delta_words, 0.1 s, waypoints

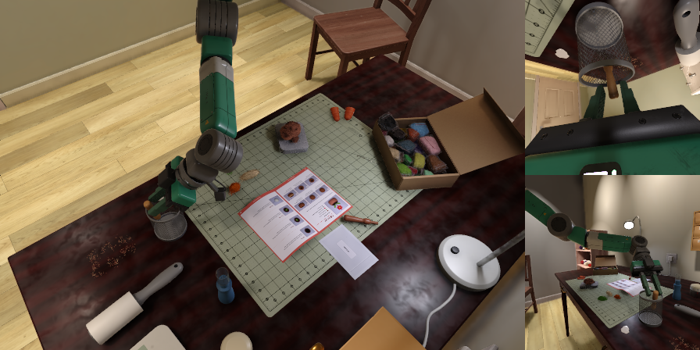R -240 684 450, -71 69 -12, 17 0 -99, 28. Camera 1549, 1 79 62, 100 -1 0

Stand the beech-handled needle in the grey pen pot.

R right 15 up 34 away 2 tipright 1
